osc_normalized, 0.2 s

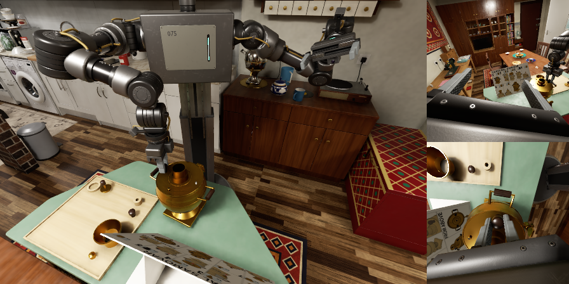R 494 -99 219, 0 0 -100, -99 13 0, 25. L 445 399 556, 80 -58 -15, -59 -72 -37, 110. Base. Camera 1013 57 713, -80 3 -60, 5 100 -1

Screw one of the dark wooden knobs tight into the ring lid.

[0.000, -0.002, 0.002, 0.000, -0.001, -0.640, 0.60, 0.000, 0.000, 0.000, 0.000, 0.000, 0.000, -1.00, 0.000, 0.000, 0.000]
